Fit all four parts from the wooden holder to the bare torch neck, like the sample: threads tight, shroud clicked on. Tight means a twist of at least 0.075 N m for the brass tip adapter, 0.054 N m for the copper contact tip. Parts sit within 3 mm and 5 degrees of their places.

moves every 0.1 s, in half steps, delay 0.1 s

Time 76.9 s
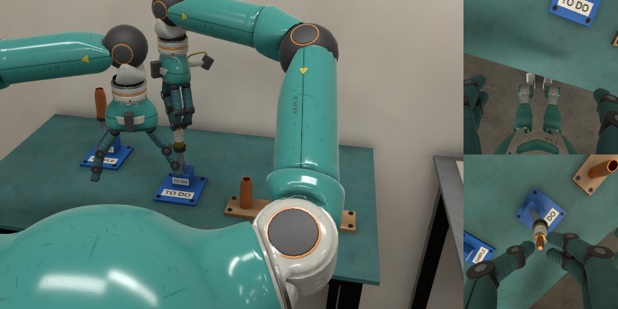C531 R475623491500600500564500423013t500484646i512515646m488514646e534573446 L460631454500600500600500505126t500575645i512426647m488426647e387585445

R503500497500384502500
R505502497500384502500
R506500499502386500500e509510504
R506500499502386500500
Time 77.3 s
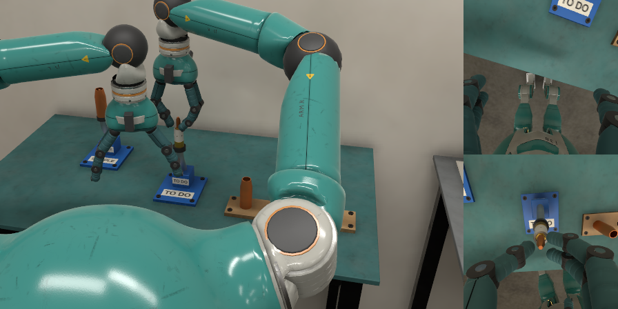C531 R476623490500600500600500498013t500484646i512515646m488514646e536577448 L460631454500600500600500505126t500575645i512426647m488426647e387585445

R504500501500384500500
R505502503500384500500
R503500503500394502500
R502500500500432502500
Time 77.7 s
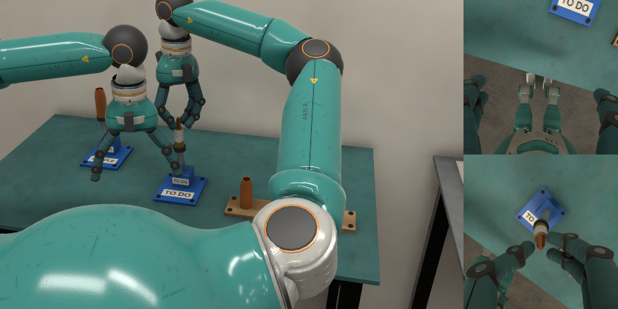C531 R476623491500600500569500572013t500484646i512515646m488514646e537580449 L460631454500600500600500505126t500575645i512426647m488426647e387585445

hold
R500500500
hold
Rt500504500i500496500m500496500
R500500500500502500500t500505500
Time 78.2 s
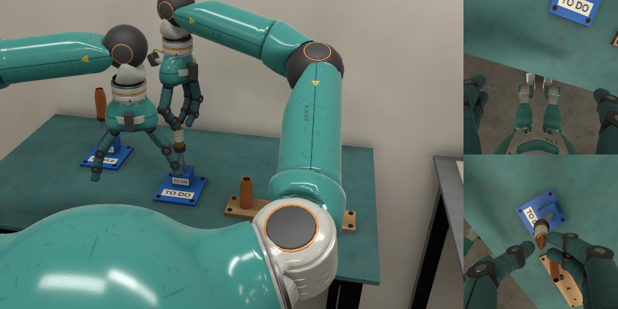C531 R477623491500600500561500579012t500485645i512515646m488514646e538581449 L460631454500600500600500505126t500575645i512426647m488426647e387585445

R500500500500506498500t500505500i500496500m500496500
R500500500500508498500t500505500i500495500m500495500
R498500500500508500500t500505500m500495500e499492496
R500500500500506500500t500501500i500495500
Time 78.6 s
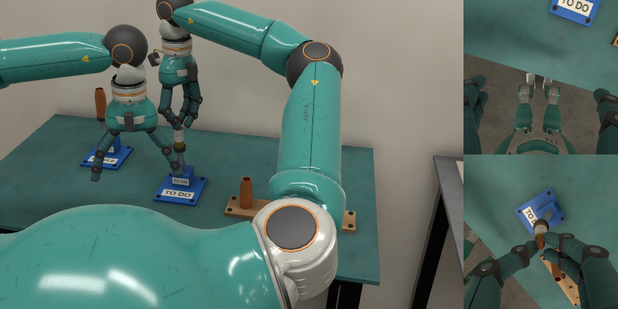C531 R476623491500600500564500576002t500490646i512511647m488509647e537580449 L460631454500600500600500505126t500575645i512426647m488426647e387585445

R500500500500508500500t500501500i500499500m500499500
R500500500500518500500t500509496i500493497m500495498
R498500500500534500500t500517491i500488494m500490495
R496500499500566500500t500522488i500483492m500486493
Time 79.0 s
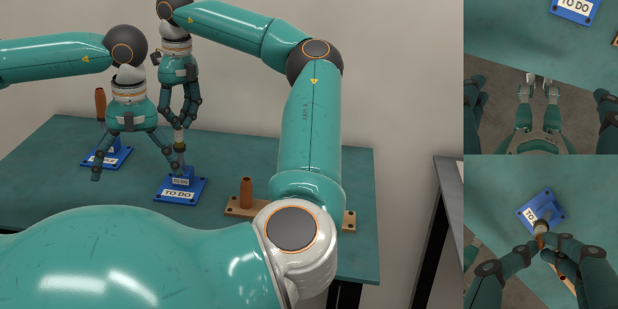C531 R476623491500600500575500566000t500492645i512509647m488503645e537579449 L460631454500600500600500505126t500575645i512426647m488426647e387585445

R496500499500598500500t500520489
R496498499500614500500i500483492
R496498501500616500500e494480492
R496498501498616500500
